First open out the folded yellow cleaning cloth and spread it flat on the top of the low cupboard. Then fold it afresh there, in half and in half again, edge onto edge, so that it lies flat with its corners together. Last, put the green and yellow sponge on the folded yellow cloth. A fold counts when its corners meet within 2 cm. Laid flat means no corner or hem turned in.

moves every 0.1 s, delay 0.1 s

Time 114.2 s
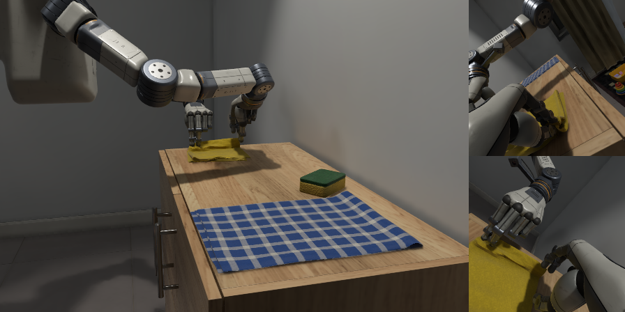C515 R505564547494597523477476594041t515519624i524575625m507575625r490540566l479539559e459520483 L473570553511590457478544587000t514461625i524450626m506448626r489457556l478459551e414524636

R511514481
R505518491
R501512498
R500505500
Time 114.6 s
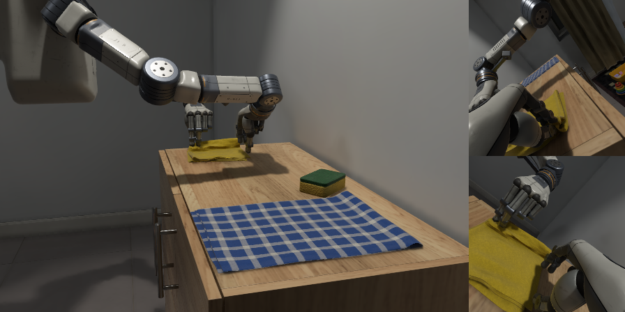C515 R508569542494597524477476594041t515519624i524575625m507575625r490540566l479539559e459520485 L473570553511590457478544587000t514461625i524450626m506448626r489457556l478459551e414524636

R500501500
hold
R500500500
R500503500
R499507500
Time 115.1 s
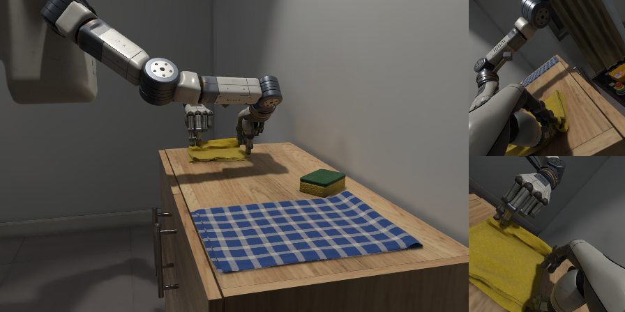C515 R508570542494597523477476594041t515519624i524575625m507575625r490540566l479539559e459520485 L473570553511590457478544587000t514461625i524450626m506448626r489457556l478459551e414524636

R499508500
R499507500
R500504501
hold
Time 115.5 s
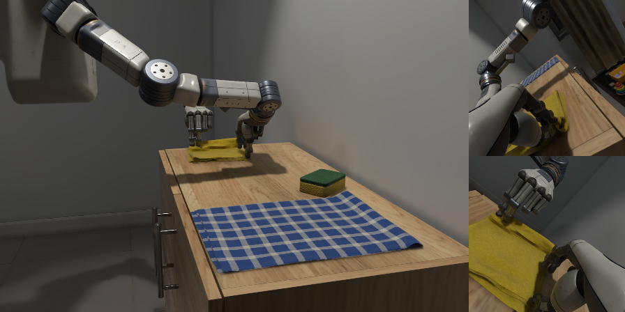C515 R507572542494597523477476594041t515519624i524575625m507575625r490540566l479539559e459521486 L473570553511590457478544587000t514461625i524450626m506448626r489457556l478459551e414524636

R499503500
R499503500
hold
R500502498t499499501
R500502496t499498501
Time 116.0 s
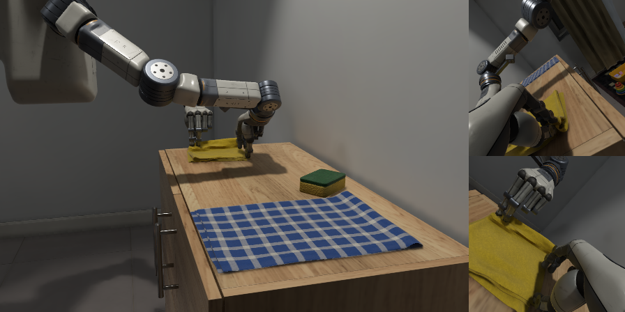C515 R508572541494597523477476594040t515520624i524575625m507575625r490540566l479539559e459521486 L473570553511590457478544587000t514461625i524450626m506448626r489457556l478459551e414524636

R500502495
R500502495
R500501494t500495500
R500501494
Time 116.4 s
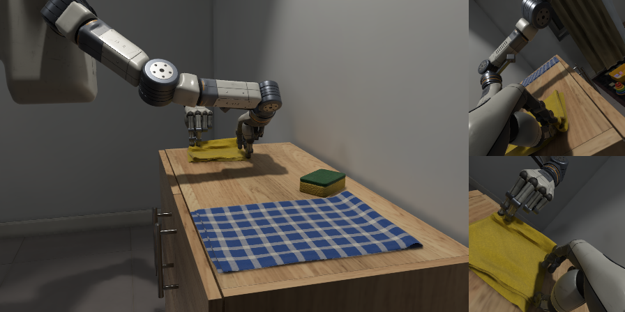C515 R508572540494597523477476594039t515521624i524575625m507575625r490540566l479539559e459521485 L473570553511590457478544587000t514461625i524450626m506448626r489457556l478459551e414524636

Rt500495500
hold
Rt501496501
hold
Rt501496501 Lt503483494i498507497
Lt502492497i499500499m500501498r500501502l500500501
L500499501t501508499i501486501m501487499r501502506l500501503
